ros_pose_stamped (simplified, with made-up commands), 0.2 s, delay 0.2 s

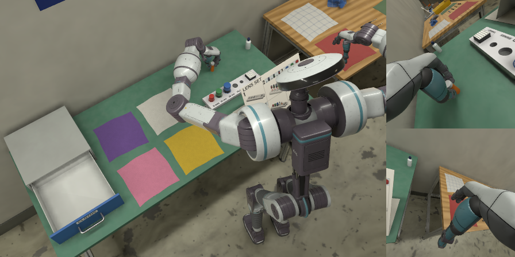R 518 -502 281, 0 0 -100, 99 -15 0, 119, tips 21 -14 152, 30 130 154, 6 130 155. L 844 131 56, 0 0 -100, -31 95 0, 15, tips 21 -37 153, 30 -76 155, 6 -70 155. Base. Camera -620 606 1742, 52 -11 -85, -28 -96 -5
right_pose: {position: {x: 0.5175, y: -0.5025, z: 0.2808}, orientation: {x: -0.757, y: -0.654, z: 0.002, w: 0.000}}
right_gripper: {position: 0.1190}
right_thumb: {thumb_x: 0.0213, thumb_y: -0.0136, thumb_z: 0.1519}
right_index: {index_x: 0.0299, index_y: 0.1296, index_z: 0.1536}
right_middle: {middle_x: 0.0058, middle_y: 0.1303, middle_z: 0.1545}
left_pose: {position: {x: 0.8437, y: 0.1309, z: 0.0558}, orientation: {x: -0.158, y: 0.988, z: 0.002, w: 0.001}}
left_gripper: {position: 0.0155}
left_thumb: {thumb_x: 0.0209, thumb_y: -0.0372, thumb_z: 0.1530}
left_index: {index_x: 0.0300, index_y: -0.0758, index_z: 0.1549}
left_middle: {middle_x: 0.0062, middle_y: -0.0703, middle_z: 0.1547}
base: {forward: 0.0000, left: 0.0000, turn_left: 0.000}

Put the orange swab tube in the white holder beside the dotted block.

right_pose: {position: {x: 0.5175, y: -0.5025, z: 0.2809}, orientation: {x: -0.757, y: -0.654, z: 0.002, w: 0.000}}
right_thumb: {thumb_x: 0.0212, thumb_y: -0.0135, thumb_z: 0.1519}
right_index: {index_x: 0.0300, index_y: 0.1295, index_z: 0.1536}
left_gripper: {position: 0.0000}
left_thumb: {thumb_x: 0.0219, thumb_y: -0.0458, thumb_z: 0.1515}
left_index: {index_x: 0.0300, index_y: -0.0690, index_z: 0.1534}
left_middle: {middle_x: 0.0062, middle_y: -0.0693, middle_z: 0.1542}
base: {forward: 0.0001, left: 0.0000, turn_left: 0.000}
